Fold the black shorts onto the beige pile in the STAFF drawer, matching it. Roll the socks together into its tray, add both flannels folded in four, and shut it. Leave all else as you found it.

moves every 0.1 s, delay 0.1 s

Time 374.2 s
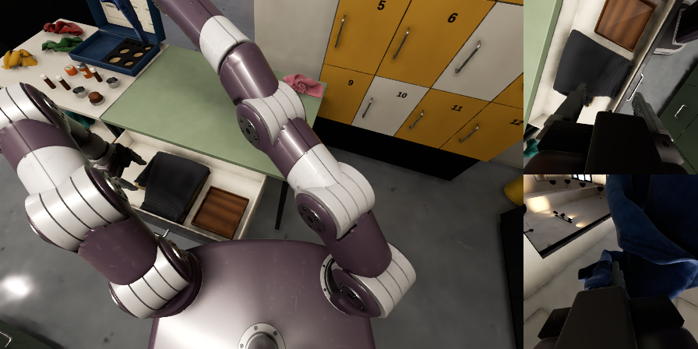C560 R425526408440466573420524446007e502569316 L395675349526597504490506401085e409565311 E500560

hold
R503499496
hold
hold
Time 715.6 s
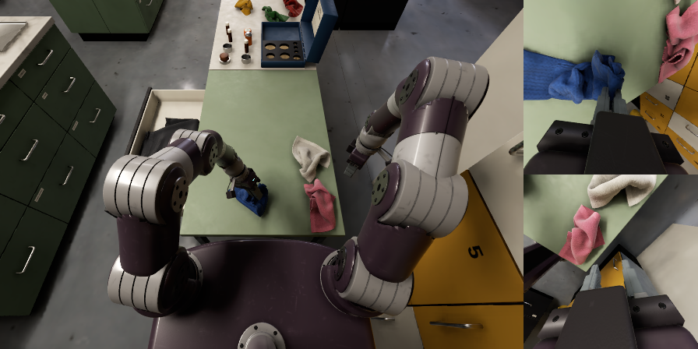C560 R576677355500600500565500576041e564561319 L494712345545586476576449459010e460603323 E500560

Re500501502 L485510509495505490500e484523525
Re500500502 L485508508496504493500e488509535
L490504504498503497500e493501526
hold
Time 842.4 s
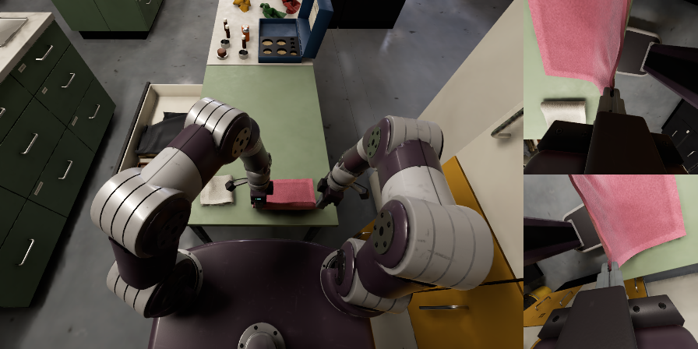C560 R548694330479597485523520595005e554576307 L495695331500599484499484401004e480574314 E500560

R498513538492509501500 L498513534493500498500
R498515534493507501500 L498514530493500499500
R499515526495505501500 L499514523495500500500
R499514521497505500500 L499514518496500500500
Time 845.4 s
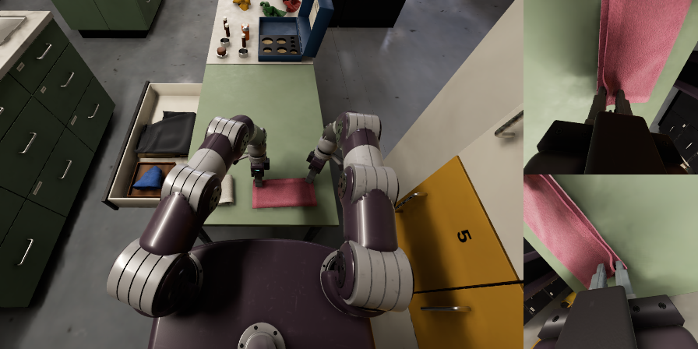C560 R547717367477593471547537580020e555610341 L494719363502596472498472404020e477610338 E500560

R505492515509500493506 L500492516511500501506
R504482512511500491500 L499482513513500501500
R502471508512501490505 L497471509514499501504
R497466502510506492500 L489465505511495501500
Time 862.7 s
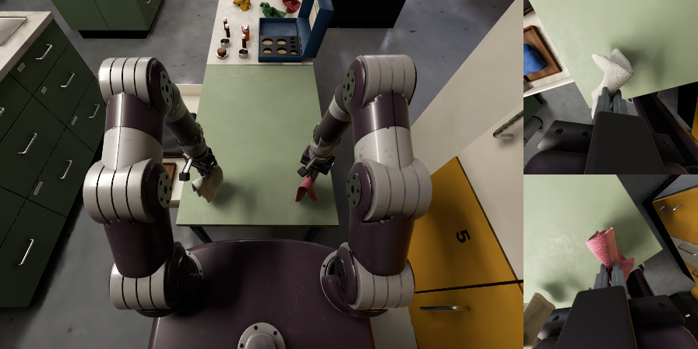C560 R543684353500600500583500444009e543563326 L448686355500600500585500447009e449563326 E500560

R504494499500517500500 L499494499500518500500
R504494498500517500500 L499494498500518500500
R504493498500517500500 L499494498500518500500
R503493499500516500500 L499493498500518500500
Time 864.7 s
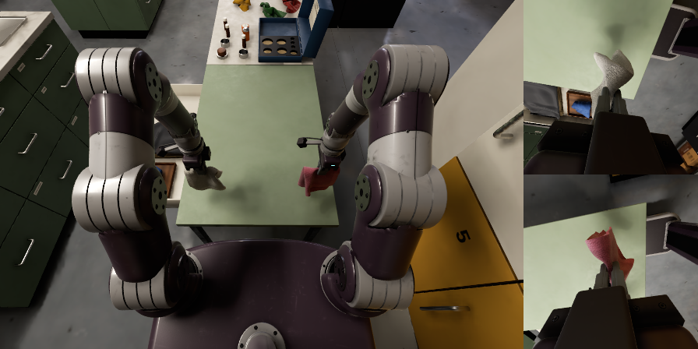C560 R549675352500600500498500400009e548556320 L446676354500600500498500400009e448556320 E500560

R500499498
hold
hold
hold
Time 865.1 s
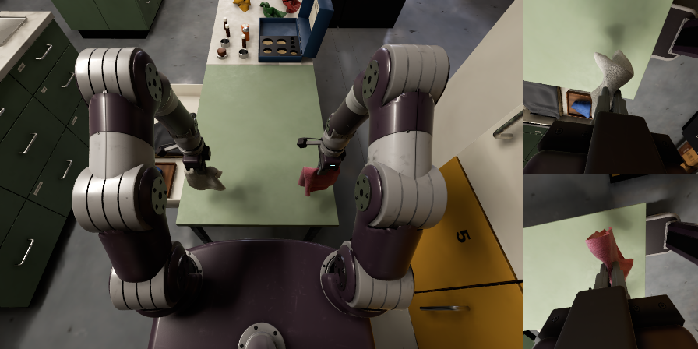C560 R549675352500600500499500400009e548556320 L446676354500600500499500400009e448556320 E500560

hold
hold
hold
hold
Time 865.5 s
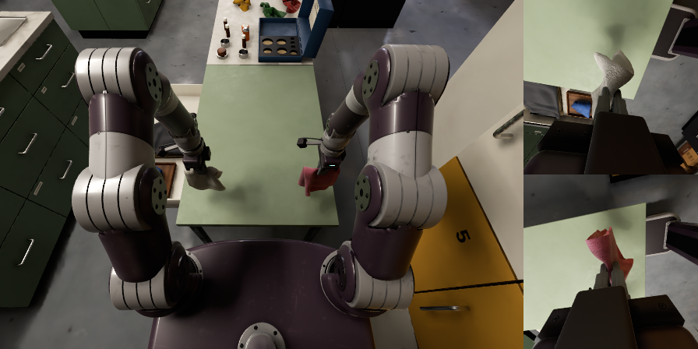C560 R549675352500600500499500400009e548556320 L446676354500600500499500400009e448556320 E500560

hold
hold
hold
hold
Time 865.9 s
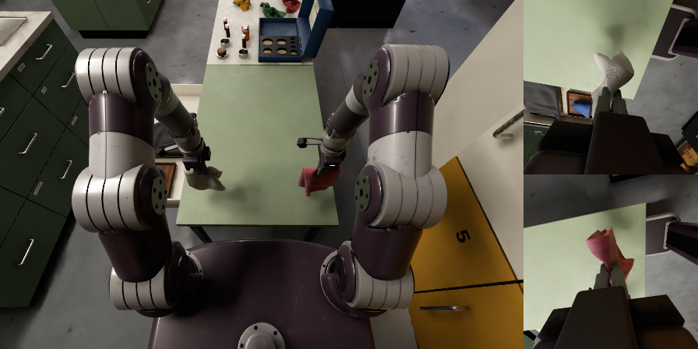C560 R549675352500600500499500400009e548556320 L446676354500600500499500400009e448556320 E500560

hold
hold
hold
hold
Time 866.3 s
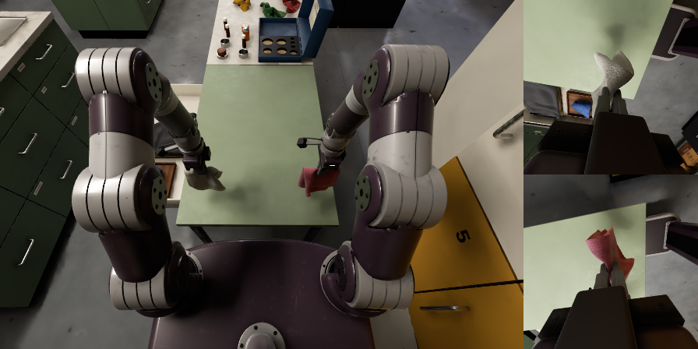C560 R549675352500600500499500400009e548556320 L446676354500600500499500400009e448556320 E500560

hold
hold
hold
hold
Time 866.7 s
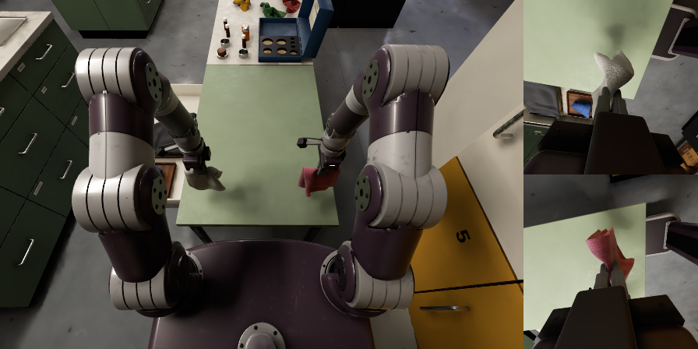C560 R549675352500600500499500400009e548556320 L446676354500600500499500400009e448556320 E500560

hold
hold
B499502499
B497509496
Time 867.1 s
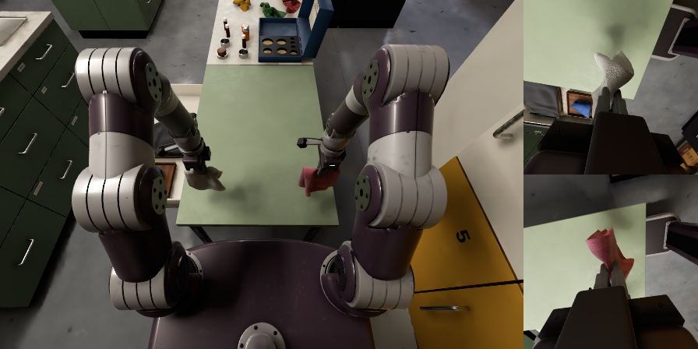C560 R549675352500600500499500400009e548556320 L446676354500600500499500400009e448556320 E500560

L499499498 B494518491
B490528486
B488536483
B486543479
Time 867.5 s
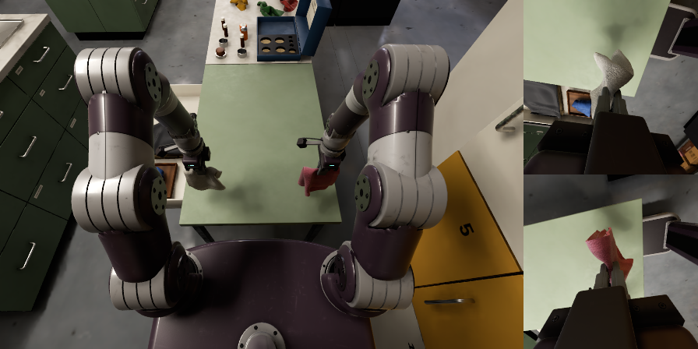C560 R548675352499600500499500400009e545555319 L445676353499600500499500400009e446556319 E500560

B483549476
L500500500 B481555473
B481559471
B480562470
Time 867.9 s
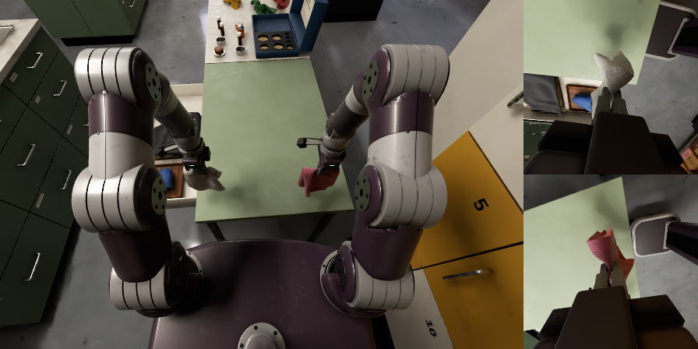C560 R548675352499600500499500400009e547556320 L446676353499600500499500400009e447556320 E500560

B479563470
B479564469
B480563469
B481560471
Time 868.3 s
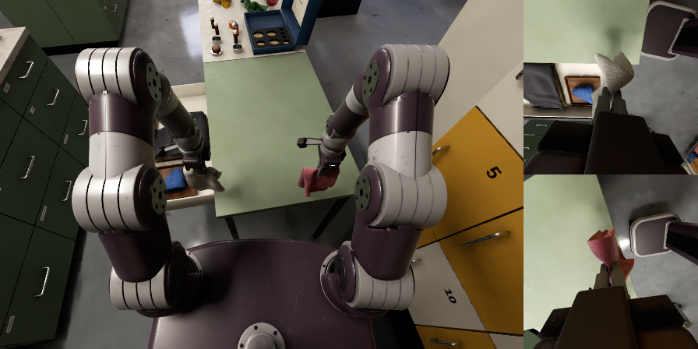C560 R549675352500600500499500400009e548556320 L446676354500600500499500400009e448556321 E500560

B481556473
B483552475
B485546477
B487539481
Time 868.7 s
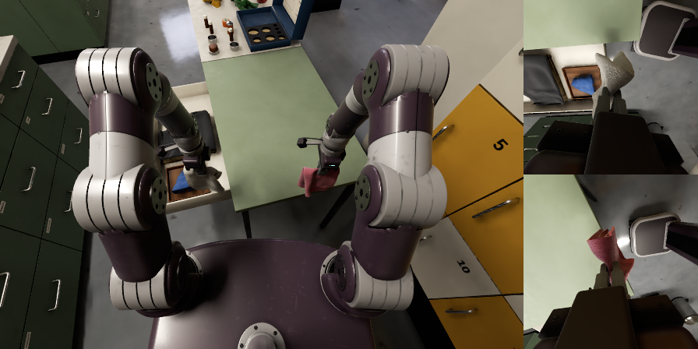C560 R549675352500600500499500400009e548556320 L447676354500600500499500400009e448556321 E500560

B489531485
B492522489
B495513493
B498506497
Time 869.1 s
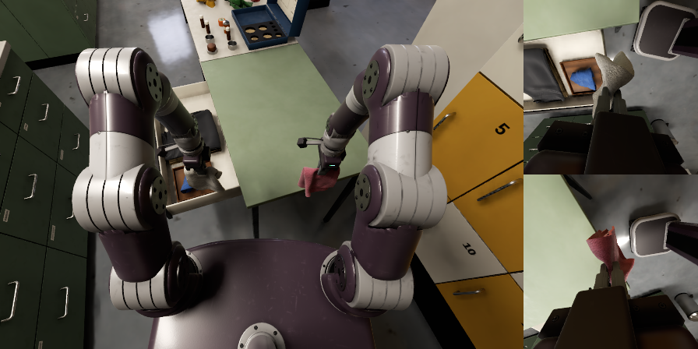C560 R550675352500600500499500400009e549556320 L447676354500600500499500400009e449556321 E500560

B498504496
B495507490
B490513482
B486520474
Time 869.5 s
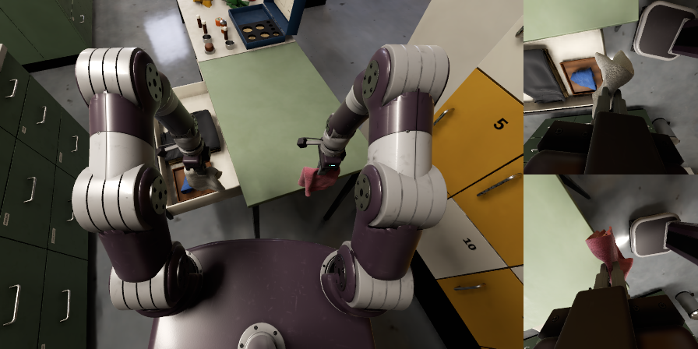C560 R548675352499600500499500400009e546556319 L446676353499600500499500400009e447556320 E500560

B483526468
B479530462
B476535456
B474539450
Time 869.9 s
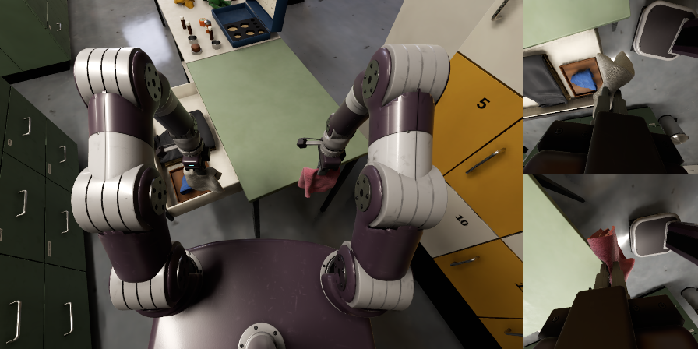C560 R549675352500600500499500400009e547555320 L446676353500600500499500400009e447556320 E500560

B472543444
B470547440
B468551436
B466554433
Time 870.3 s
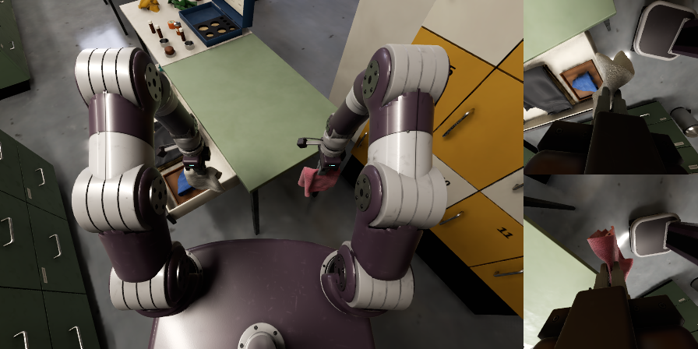C560 R548675352499600500499500400009e547556320 L446676353499600500499500400009e447556320 E500560

B464556429
B463558427
B463559426
B463560425
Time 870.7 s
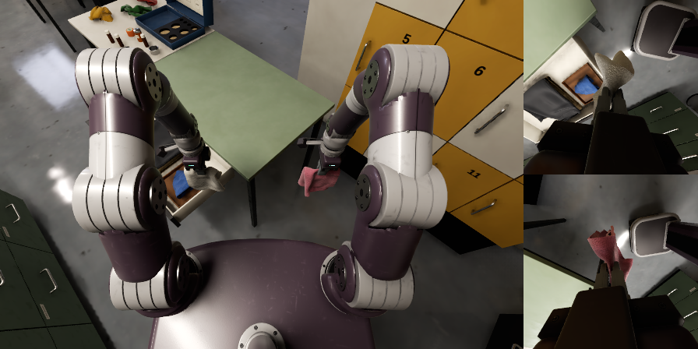C560 R549675352499600500499500400009e547556320 L446676354499600500499500400009e447556321 E500560

B462560425
B462560425
B463559427
B464557429
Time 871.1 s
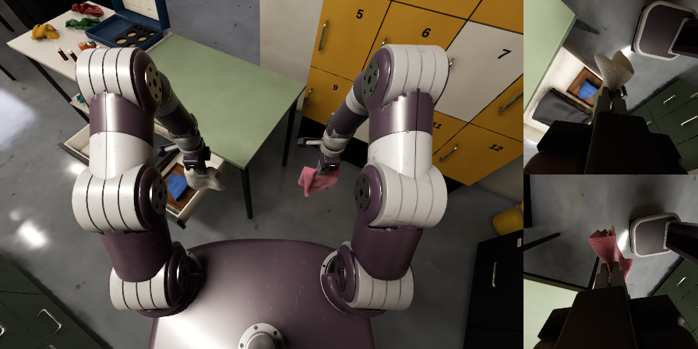C560 R549675352499600500499500400009e547556320 L446676354499600500499500400009e447556321 E500560

B466554431
B467552434
B468549438
B471545442
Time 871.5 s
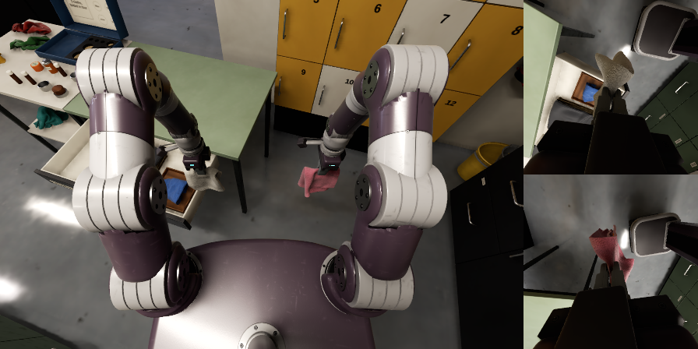C560 R549675352500600500499500400009e548556320 L446676354500600500499500400009e448556321 E500560

B473541447
B476537453
B479532459
B482527465
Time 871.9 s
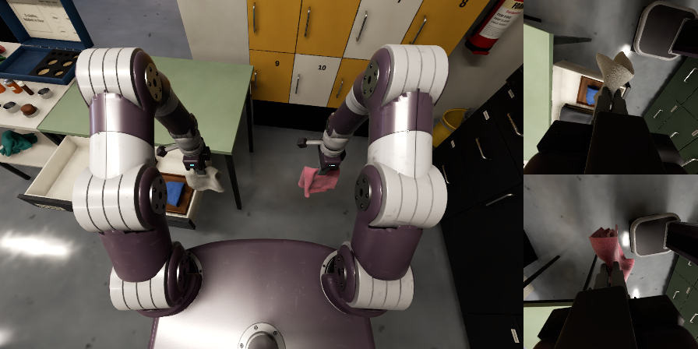C560 R549675353500600500499500400008e548556321 L447676354500600500499500400009e448556321 E500560

B485522472
B488517479
B492511486
B496505493
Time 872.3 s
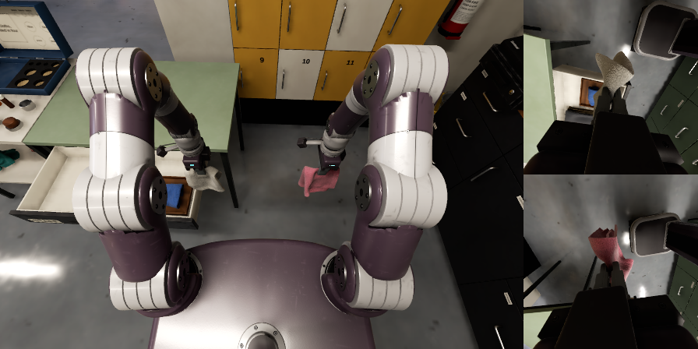C560 R549675352500600500499500400008e548556320 L447676354500600500499500400009e448556321 E500560

R502500500500501500500
R502500500
hold
hold
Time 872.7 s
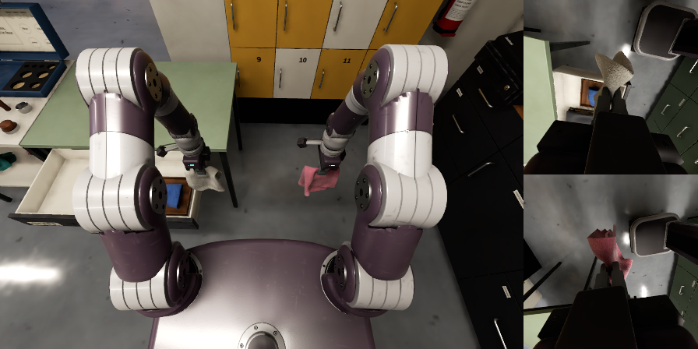C560 R549675352500600500498500400008e547556320 L446676354500600500499500400009e448556321 E500560

hold
hold
hold
hold
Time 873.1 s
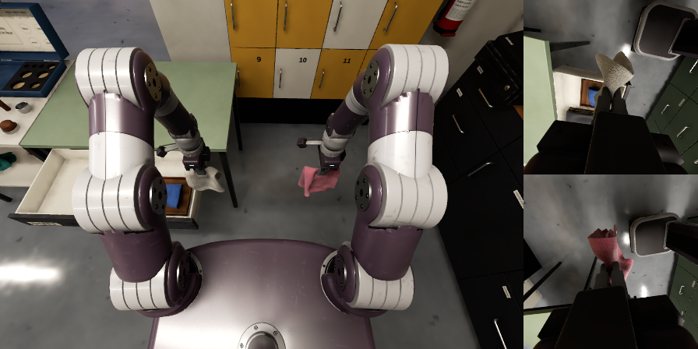C560 R549675352500600500498500400008e548556320 L446676354500600500499500400009e448556321 E500560

hold
hold
hold
hold
